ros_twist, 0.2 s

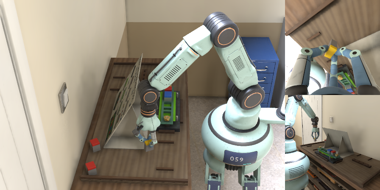R 167 -405 125, -1 -1 -100, -85 -52 1, 11, tips 0 -20 146, 6 9 141, -5 9 141. Base. Camera 1344 -292 1165, -82 -9 -56, -9 100 -3

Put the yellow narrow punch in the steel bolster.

twist: {linear: {x: -0.222, y: 0.076, z: 0.010}, angular: {x: 0.05, y: 0.03, z: -0.43}}
gripper: {position: 0.000}
thumb: {thumb_x: 0.000, thumb_y: -0.003, thumb_z: 0.007}
index: {index_x: 0.000, index_y: 0.000, index_z: 0.000}
middle: {middle_x: 0.000, middle_y: 0.000, middle_z: 0.000}
cmd_vel: {linear: {x: 0.000, y: 0.000}, angular: {z: 0.00}}
